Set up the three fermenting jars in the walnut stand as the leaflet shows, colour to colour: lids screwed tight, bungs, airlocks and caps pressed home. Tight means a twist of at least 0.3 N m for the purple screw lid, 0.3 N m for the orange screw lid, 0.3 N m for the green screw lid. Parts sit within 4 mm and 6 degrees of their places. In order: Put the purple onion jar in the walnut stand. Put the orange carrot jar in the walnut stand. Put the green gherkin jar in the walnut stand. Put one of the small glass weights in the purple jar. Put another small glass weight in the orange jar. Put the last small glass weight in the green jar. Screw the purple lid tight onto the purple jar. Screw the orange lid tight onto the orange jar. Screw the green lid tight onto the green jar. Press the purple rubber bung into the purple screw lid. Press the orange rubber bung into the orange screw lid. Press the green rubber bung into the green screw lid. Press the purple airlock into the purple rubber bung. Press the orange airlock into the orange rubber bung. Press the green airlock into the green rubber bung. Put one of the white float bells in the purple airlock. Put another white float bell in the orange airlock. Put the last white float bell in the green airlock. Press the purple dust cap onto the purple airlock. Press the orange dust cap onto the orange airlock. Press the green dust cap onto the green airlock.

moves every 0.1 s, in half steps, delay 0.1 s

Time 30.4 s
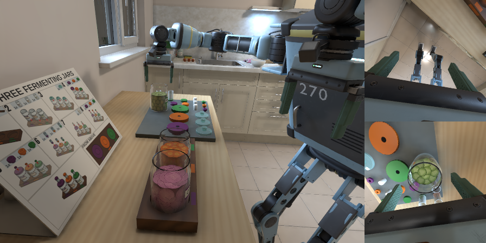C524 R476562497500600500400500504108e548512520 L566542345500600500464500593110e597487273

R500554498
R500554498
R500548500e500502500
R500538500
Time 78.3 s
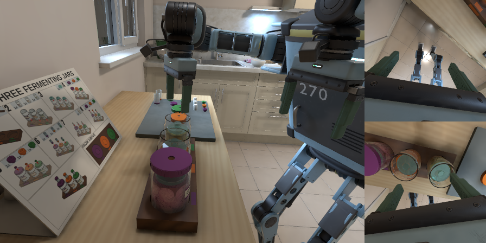C524 R498551391500600499456501590103e517508467 L566542345500600500464500593110e597487273

R505532591502466500500e521512589
R503534589500466500500
R503536589500464500500
R503538589502464498500
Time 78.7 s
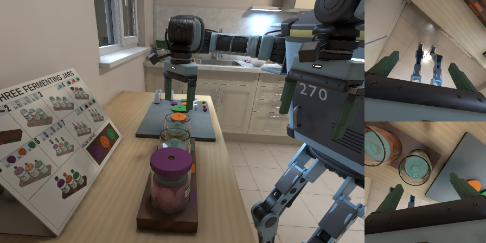C524 R499558411500600499433500575103e523512487 L566542345500600500464500593110e597487273

R503540589502466498500
R503542587500466500500
R503544587500464500500
R503544587500464500500
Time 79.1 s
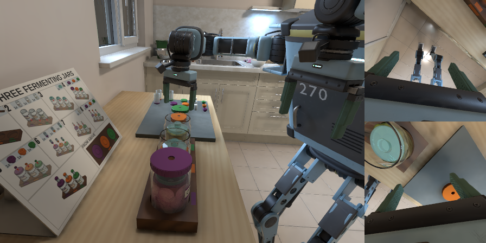C524 R500567431500600499416500554103e532516503 L566542345500600500464500593110e597487273

R503544585500464500500
R504544583502464500500
R504546583502466500500
R504544579500468500500
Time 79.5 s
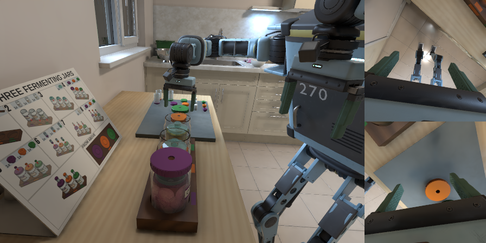C524 R501577450500600500404500529103e544517515 L566542345500600500464500593110e597487273

R503540571500470500500
R500536561500474500500
R500530548500478500500
R500518528
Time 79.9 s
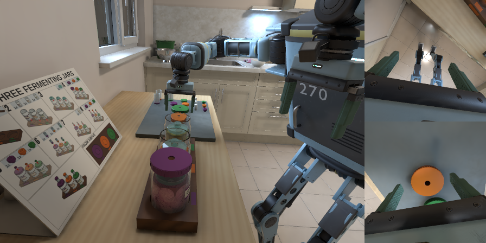C524 R501585465500600500400500508103e552516522 L566542345500600500464500593110e597487273

hold
hold
hold
R500518500
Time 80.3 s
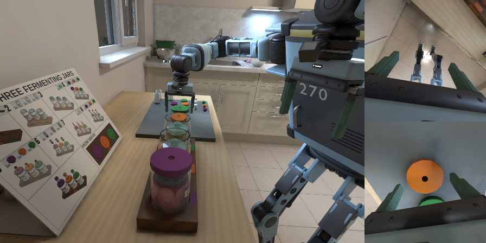C524 R501587467500600500400500505103e552516522 L566542345500600500464500593110e597487273

R500536502
R500540502
R500534500
R500520500
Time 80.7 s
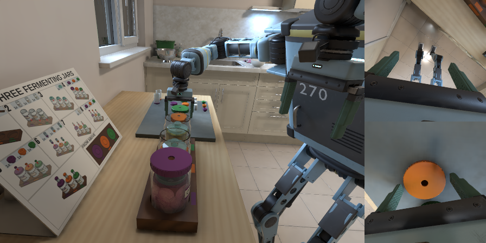C524 R501595467500600500400500505103e551518522 L566542345500600500464500593110e597487273

R500506500
hold
R500500500500498500460
R500500500500498500460
R500500500500500500460
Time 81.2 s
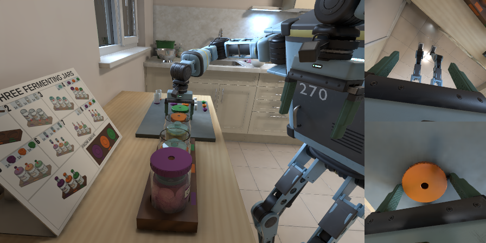C524 R501595467500600500400500504092e551518521 L566542345500600500464500593110e597487273

R500500500500500500490
R500500500500500500490
R500500500500500500490
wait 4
R501476496500494500500
R501450490500484500500e500482502
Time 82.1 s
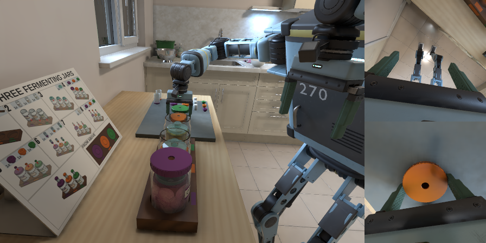C524 R501593467500600500400500502089e552518522 L566542345500600500464500593110e597487273

R501434474500474500500
R499428458502466500500
R499430443502464500500
R498434435500464500500
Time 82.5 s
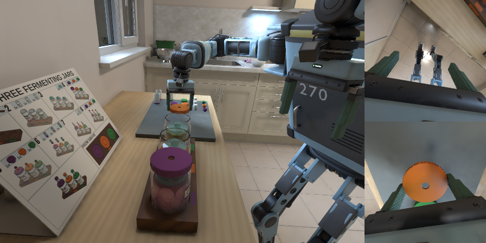C524 R501578458500600500402500479089e548515519 L566542345500600500464500593110e597487273

R501442428500462500500
R502448424500462500500
R500456421500464500500
R498462417500464500500
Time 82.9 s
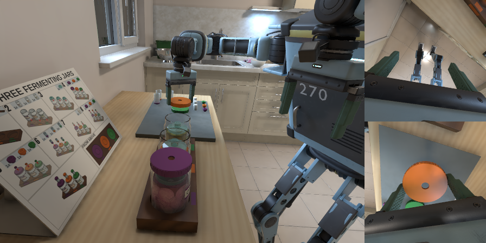C524 R501567442500600500412500452089e537514509 L566542345500600500464500593110e597487273

R499466415500462500500e449488437
R501470413500462500500e452486433
R501476411500464502500e455490428
R501482411500464500500e457494422
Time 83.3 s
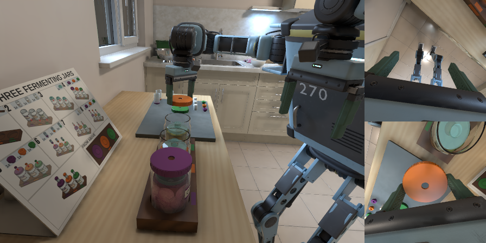C524 R501560422500600500430500429089e527512494 L566542345500600500464500593110e597487273

R499484409498464500500e462494421
R500492407500464500500e466496419
R499494409500464502500e471496414
R499496409500462502500e477496414
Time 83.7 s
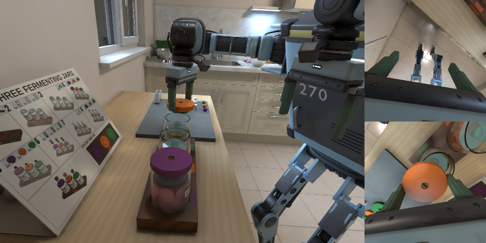C524 R501558402500600500452500412089e519511476 L566542345500600500464500593110e597487273

R500502407498462500500e482498417
R500504407498464500500
R499506411500464502500
R501510415500466502500
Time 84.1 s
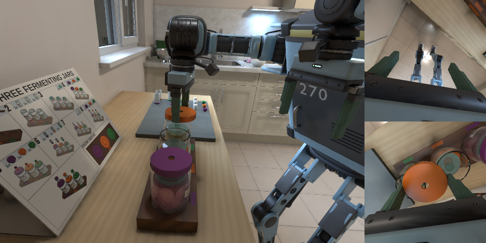C524 R501559382500600500479500402089e516511457 L566542345500600500464500593110e597487273

R501508428498472502500
R501508446498478502500
R500504472500488500500
hold
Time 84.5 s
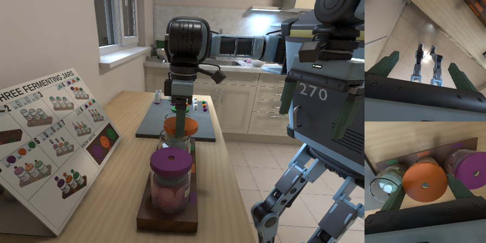C524 R501560370500600500496500400089e516512445 L566542345500600500464500593110e597487273

R500500500
hold
hold
R492504501
R484510502
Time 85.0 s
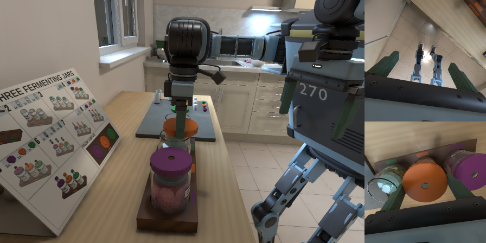C524 R501560370500600500496500400089e516512445 L566542345500600500464500593110e597487273

R482514502
R488514500
R494516501
R498520500
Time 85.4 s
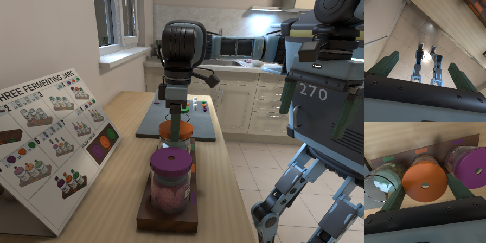C524 R498563370500600500496500400089e516513444 L566542345500600500464500593110e597487273

R498522500
R500522500
R500514500
hold
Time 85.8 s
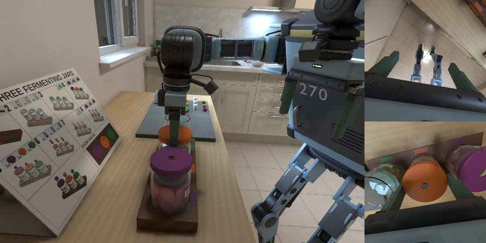C524 R497566370500600500496500400089e516515444 L567542345500600500464500593110e597487273

hold
R500514500498544500500e499502504
R500514500498588500500e499502504
R500514500498604500500e499508504
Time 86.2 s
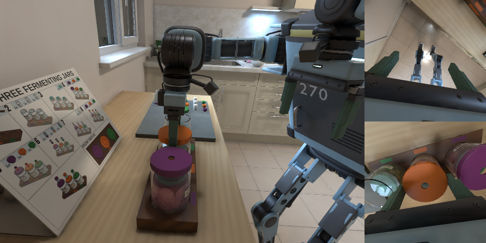C524 R497566370500600500473500404089e516514444 L567542345500600500464500593110e597487273

R500514500498606500500e499510504
R500514500498606500500e499510504
R500514500498606500500e501510506
R500514500498606500500e501512504
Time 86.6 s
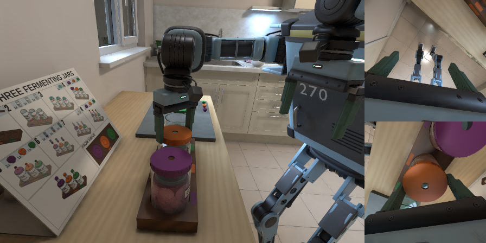C524 R497567370500600500413500452089e516515444 L567542345500600500464500593110e597487273

R500514500498606500500e501512506
R500514500498606500500e499510504
R500514500498606500500e500510502
R500516500498606500500e500510502
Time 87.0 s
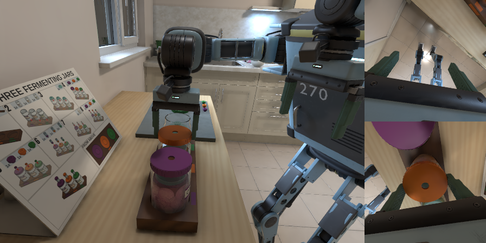C524 R498567370500600499404500529089e516516444 L567542345500600500464500593110e597487273

R500516500498606498500e500510500
R500516500498608498500
R500516500498606498500
R500516500498606498500
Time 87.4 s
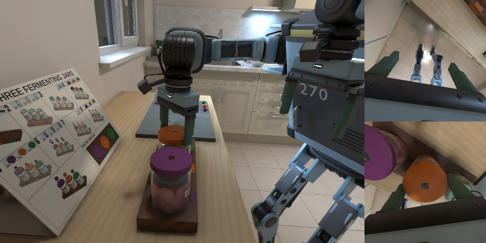C524 R498567370499600500454500589089e517517444 L567542345500600500464500593110e597487273

R500516500496606498500e500512502
R500516500496606498500e499510504
R500516500496606498500e501512504
R500514500496606498500e501514504
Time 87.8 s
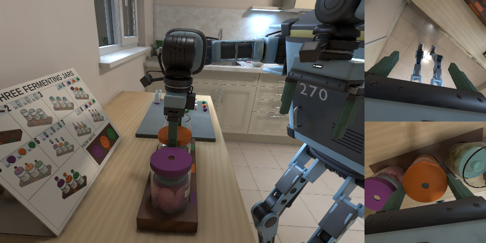C524 R498567370499600501532500595089e517518444 L567542345500600500464500593110e597487273

R498514500496608499500e501514504
R498514500496608499500e499514504
R498514500496600499500e499514504
R500514500498562500500
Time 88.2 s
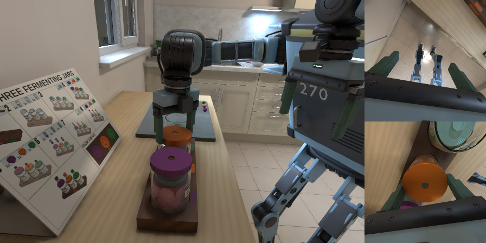C524 R498567370501600500590500544089e517520444 L567542345500600500464500593110e597487273

R500514500500522502500
hold
hold
R500508502
R500502502500500502513
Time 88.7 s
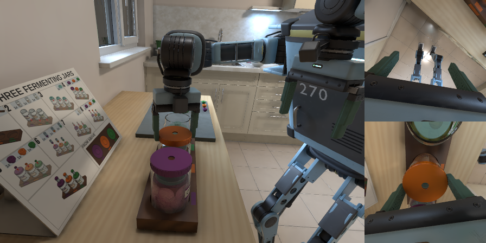C524 R498567370501600499596500527089e517520444 L567542345500600500464500593110e597487273

R500500500
hold
hold
R500500500500494500500
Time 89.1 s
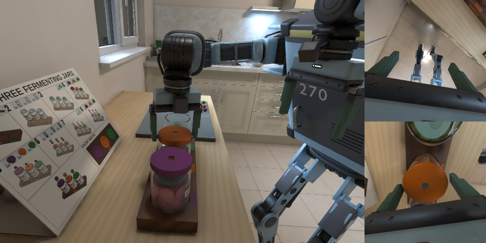C524 R498567370500600499596500527102e517520444 L566542345500600500464500593110e597487273

R498500500500456500500
R498502502500414500500
R500502502502396500500e500490502
R502500500502394502500
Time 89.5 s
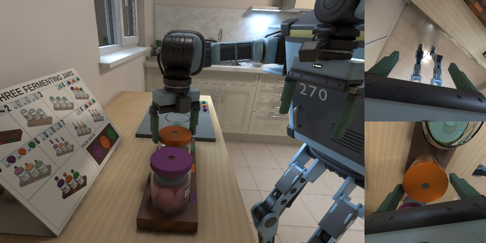C524 R497568370500600499576500565102e517519444 L566542345500600500464500593110e597487273

R500498498500394502500
R500502500500394500500
R500502500502394500500e500492500
R500500500502394500500
